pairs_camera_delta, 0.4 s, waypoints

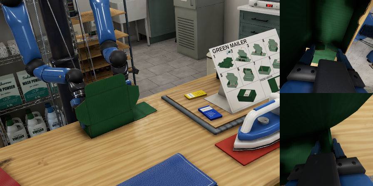R -224 137 1287, 31 95 -10, -86 22 -47, 43. L -70 46 1373, 11 89 44, -52 -33 79, 74. Base. Camera 1624, -11 -89 -44

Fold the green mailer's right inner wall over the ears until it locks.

R: position x=-3 y=+13 z=-7 rotation rx=-8.2 ry=-1.5 rz=+2.7 grip=-19 | L: position x=+2 y=+10 z=+6 rotation rx=+0.3 ry=+0.0 rz=+0.2 grip=-1 | base forward=+0 left=+0 turn_left=+0.0
